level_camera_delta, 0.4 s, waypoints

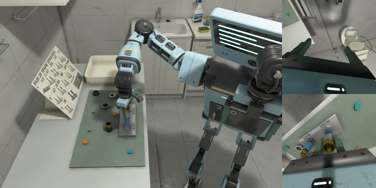R -77 778 779, 0 100 0, -32 0 -95, 34. L 297 462 404, 0 100 0, 85 0 -52, 110. Base. Camera 912, 0 64 77, 100 0 0

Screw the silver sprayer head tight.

R498500501501454502515 L499500500500500500500 B500500500
